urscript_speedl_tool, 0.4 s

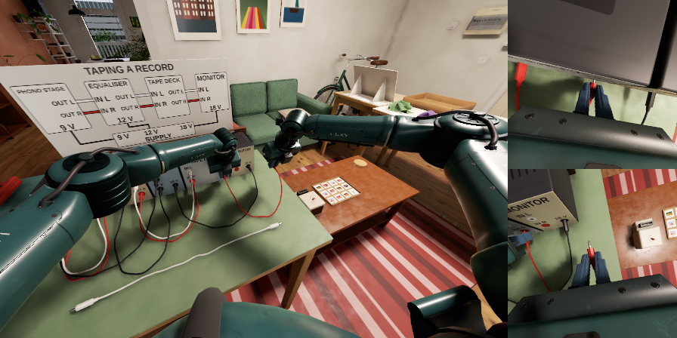R 72 372 507, -18 90 39, 91 1 41, 11. L -121 431 517, -16 91 37, 91 0 41, 11. Base. Camera 478, 0 62 79, 100 0 0

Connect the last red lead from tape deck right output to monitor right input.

speedl(in_tool([0.000, 0.000, 0.000, 0.00, 0.00, 0.00]), a=5) # right
rq_move(254) # right
speedl(in_tool([0.014, -0.002, 0.007, 0.00, 0.00, 0.00]), a=5) # left
rq_move(255) # left
set_base([0.000, 0.000, 0.000])
